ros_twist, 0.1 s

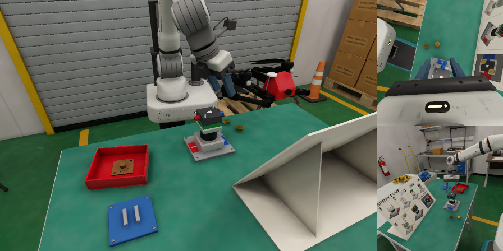R 511 113 182, -13 43 -89, 90 44 7, 51. Camera 1066 -76 445, -82 13 -55, 17 99 -3

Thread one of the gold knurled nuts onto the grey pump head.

twist: {linear: {x: -0.073, y: 0.149, z: -0.003}, angular: {x: -0.29, y: -0.23, z: 0.51}}
gripper: {position: 0.044}
